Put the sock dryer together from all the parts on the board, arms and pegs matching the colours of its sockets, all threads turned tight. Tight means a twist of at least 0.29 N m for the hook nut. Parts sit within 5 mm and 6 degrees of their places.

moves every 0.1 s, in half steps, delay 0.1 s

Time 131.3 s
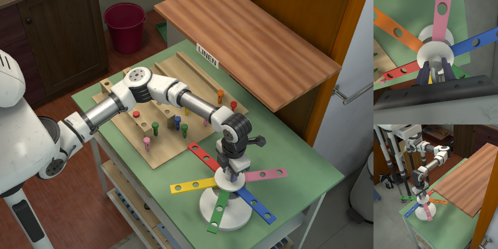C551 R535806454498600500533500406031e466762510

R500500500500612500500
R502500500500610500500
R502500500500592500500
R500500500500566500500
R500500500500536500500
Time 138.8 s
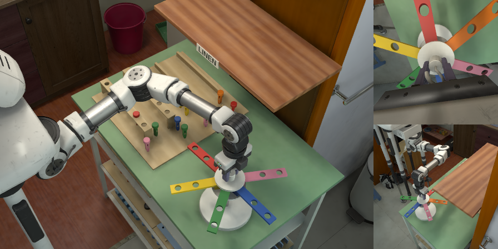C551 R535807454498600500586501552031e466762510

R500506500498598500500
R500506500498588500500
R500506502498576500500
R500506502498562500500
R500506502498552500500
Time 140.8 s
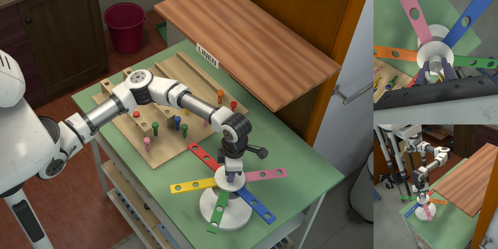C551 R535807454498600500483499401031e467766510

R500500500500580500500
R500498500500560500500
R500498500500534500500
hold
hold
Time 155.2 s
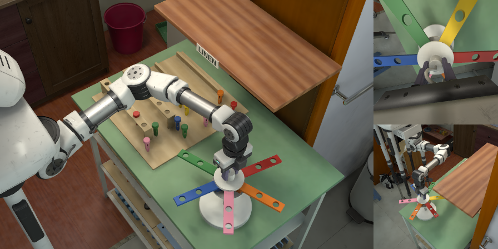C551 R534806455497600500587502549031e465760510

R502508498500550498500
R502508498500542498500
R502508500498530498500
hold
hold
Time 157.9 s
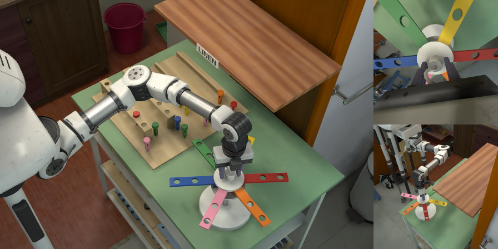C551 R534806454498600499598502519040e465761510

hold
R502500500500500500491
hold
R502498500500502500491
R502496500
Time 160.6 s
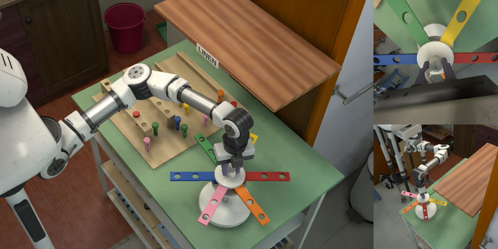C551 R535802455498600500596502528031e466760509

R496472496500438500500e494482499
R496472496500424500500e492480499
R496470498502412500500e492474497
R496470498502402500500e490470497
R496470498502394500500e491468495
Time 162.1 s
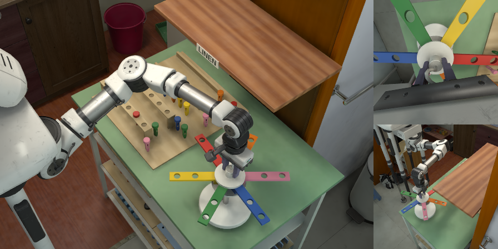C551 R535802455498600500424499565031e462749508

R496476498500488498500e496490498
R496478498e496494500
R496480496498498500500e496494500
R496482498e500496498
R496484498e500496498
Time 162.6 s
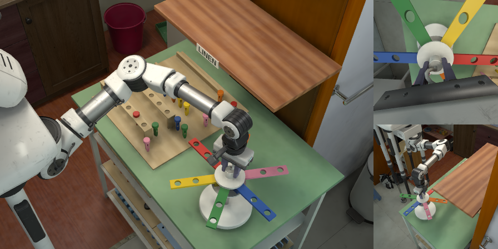C551 R535804455498600500418498558031e462749508

R498486498e498498500
R498486498e498498500
R496486498e498498500
R496486498e498498500
R496486498498504500500e498500502
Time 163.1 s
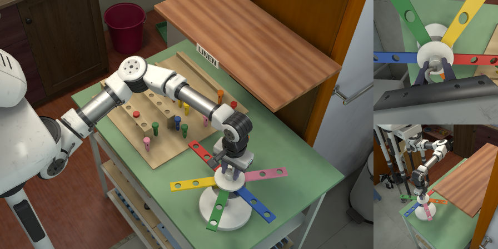C551 R535806455498600501418498558031e463750508

R498484500496510500500e498500502
R498484500496514500500e496502504
R500484500496514500500e498502502
Re498502502
Re496500504
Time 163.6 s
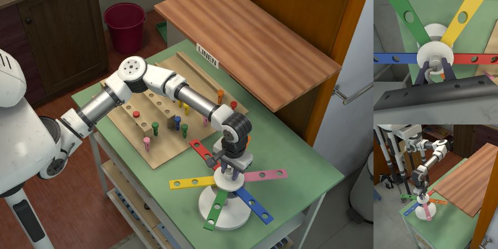C551 R534806455498600501423498564031e463750508

Re496500504
Re496500504
Re496500504
Re496500504
R500486496e496502504
R500492496e496502504
R500496496e498504504
R500498498494506501500e497506506
R502498498494512501500e498506504
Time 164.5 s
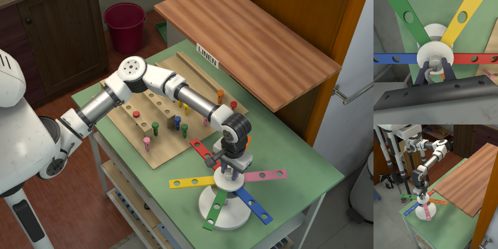C551 R534806455499600502423498564031e463750509

R502498498494514501500
R502498498494514501500
hold
hold
hold
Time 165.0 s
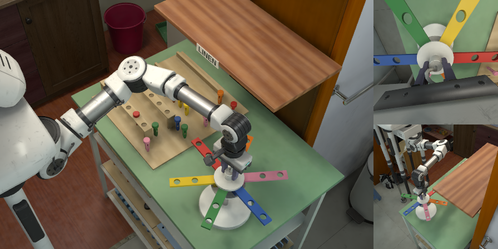C551 R534806455499600502428498569031e463750509

R500512498496506500527
R500506498
hold
R500504500
hold
hold
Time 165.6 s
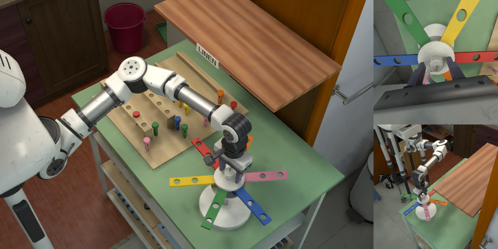C551 R535807455499600500429499571058e463751509

hold
hold
R498502500
hold
hold
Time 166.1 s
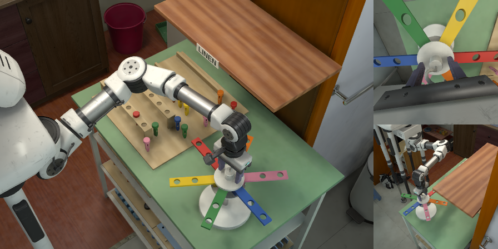C551 R534807455499600500430499571058e462751509

hold
R500484498
R498464496
R495438494502500498500
R493422495504500496500
R493408495e495474489
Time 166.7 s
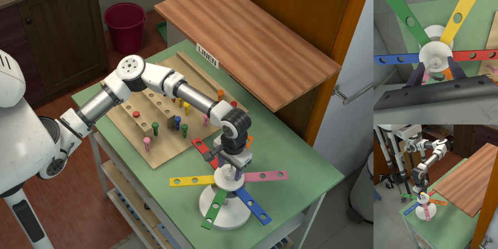C551 R534799455500600501430499571058e461746508

R490406499504502496480e495478491
R485416512504508496500
R477432529504516498500
R466468552502526500500
R458504575502536502500
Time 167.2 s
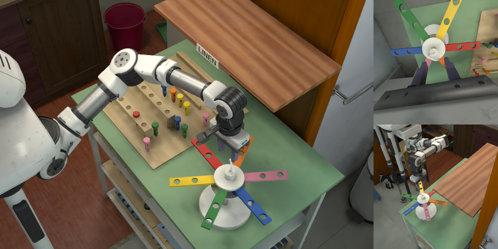C551 R530778458503600503435500576038e456741510

R454540594502542502500
R451562602500548504500
R449574606500554504500
R452574608500560504500
R451572606501568506500
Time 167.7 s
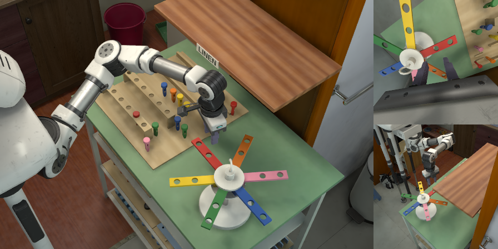C551 R518790482503600502472499596038e439753529

R453572604501572506500e423542551
R457576603500570504500e422538543
R461580605500566504500e432546536
R463586603500560504500
R467588598500554502500
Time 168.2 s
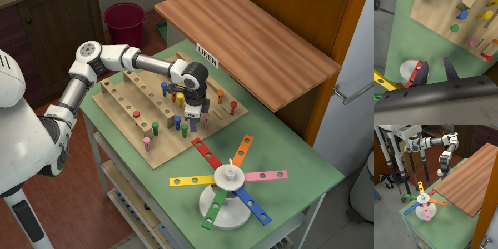C551 R506810509500600500531500595038e421765540

R470588588500548502500
R474582575500540502500
R483566548500526502500
R491546523500512500500
R497522506500504500500
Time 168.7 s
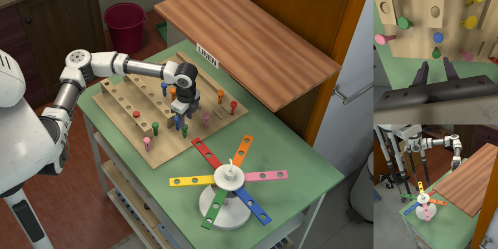C551 R500830526499600499560502580038e411776543

R500506502
hold
hold
R498508500
R498516500
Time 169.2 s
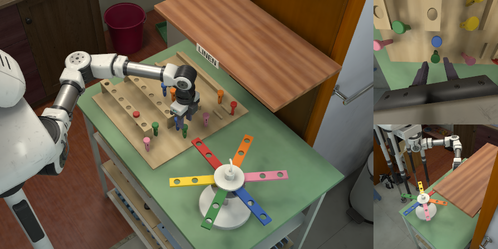C551 R500832527499600499561502579038e411777543

R498526500
R500528500
R500526500
R500518500
hold
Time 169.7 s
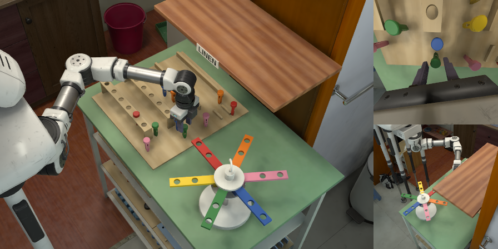C551 R499838527499600499561502579038e411780543

hold
R500500500
R500500500500500500462
hold
hold
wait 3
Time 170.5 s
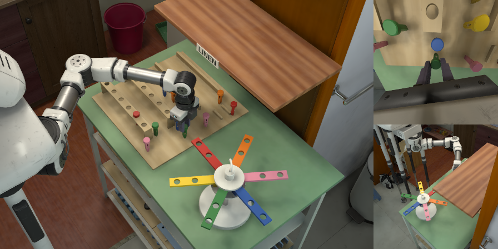C551 R499839527499600499561502579023e411780543

hold
hold
R502484496
R501466490
R501436474
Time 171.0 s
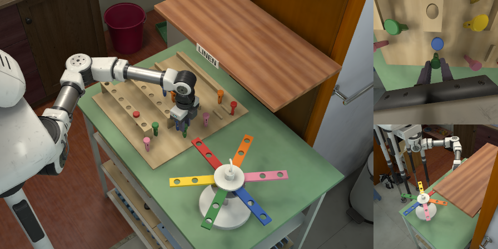C551 R500835526499600499561502579023e411778543

R499414454
R496406424
R491414400500500500500
R487426385
R486438377500500500500
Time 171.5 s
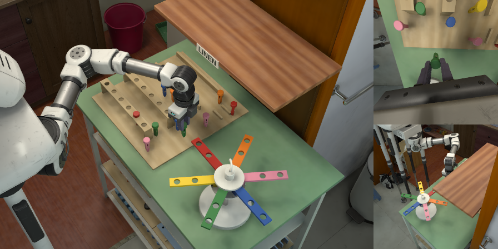C551 R498814506499600500561501579023e416766541

R494444374e554466480
R506444375
R523444377
R537444379
R553446383
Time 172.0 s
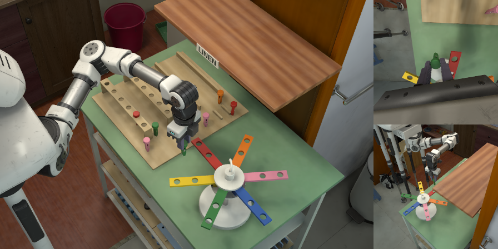C551 R501799475499600500561500579023e434756533

R564448386498500500500
R566452386
R562456384
R555464381
R550476386
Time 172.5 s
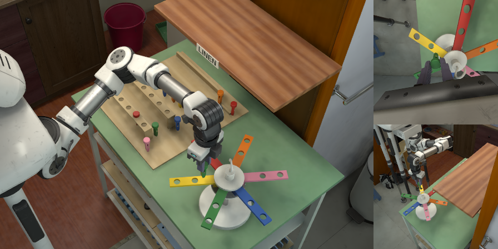C551 R517788446498600500561501579023e458746511

R540504407
R529528434
R516542466
R507540489
R502524500
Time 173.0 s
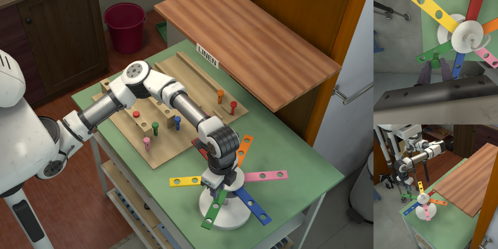C551 R523794431498600500561501579023e468748500

R500508502
hold
hold
R500508500
R500518502
R500526502
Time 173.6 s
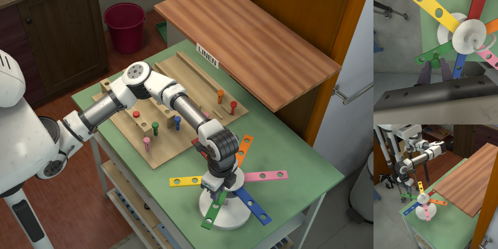C551 R523796431498600500561501579023e468749501

R500530500
R500536500
R500542500
R500544500
R500542500
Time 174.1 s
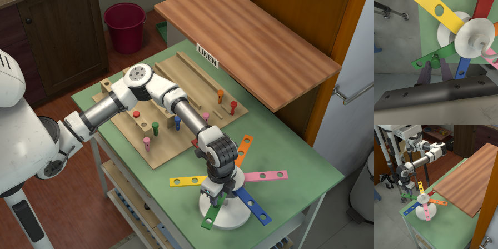C551 R523805431498600500561501579023e469753502

R502532502
R500520500
R500508500
hold
R500500500
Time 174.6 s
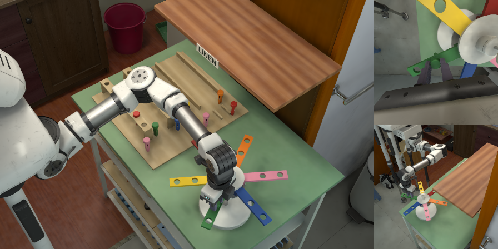C551 R523810431498600500561501579023e469755503

hold
R500500500500500500510
hold
hold
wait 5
R496488502
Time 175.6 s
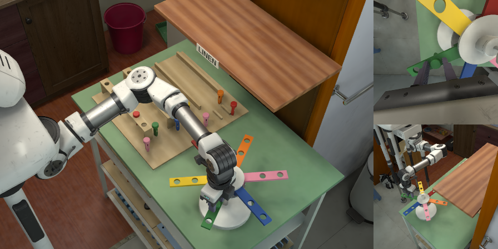C551 R524810431498600500561501579033e469755503

R489474511500500500505e491496511
R475462531
R462460557
R449474584
R439492605502500500500
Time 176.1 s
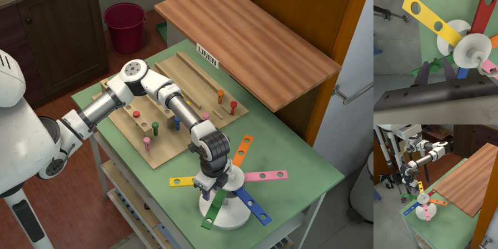C551 R516802442499600500561501579038e461753512

R434510614
R434520616
R434528614
R434534614
R442538615500500502500
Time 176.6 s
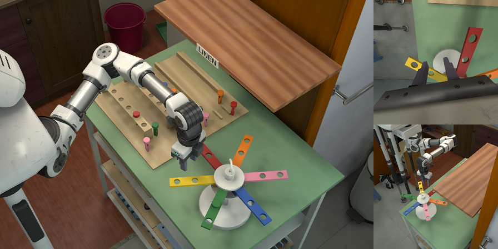C551 R500807471500600500561500579038e435757533

R455538618
R469538622498500502500
R482536627
R494534629
R500534631e447534514
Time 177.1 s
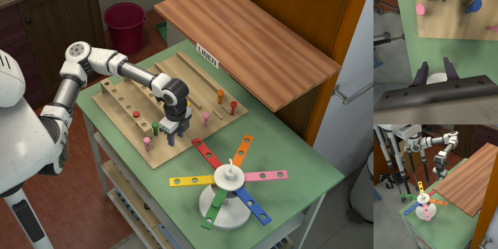C551 R492817502499600498561502579038e412766542

R504534630
R504536628
R505540616
R505544598
R505540564
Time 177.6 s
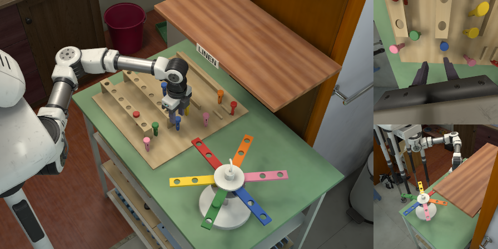C551 R493827532498600498561503579038e404773544

R502532534
R501518510
R500508502
hold
hold
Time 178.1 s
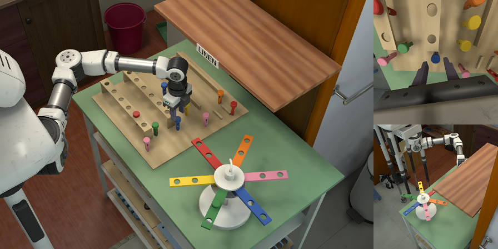C551 R493832536499600498561502579038e404776544

R502506500
R502516500
R500526500
R500528500
R500524500
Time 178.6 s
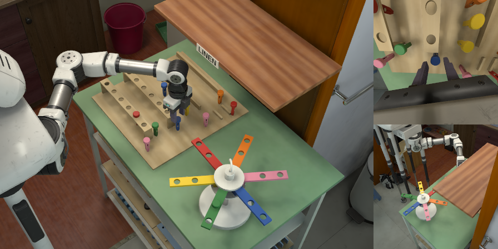C551 R493836536499600499561502579038e404778544

R500518500
R500510500
hold
hold
R500500500500500500462
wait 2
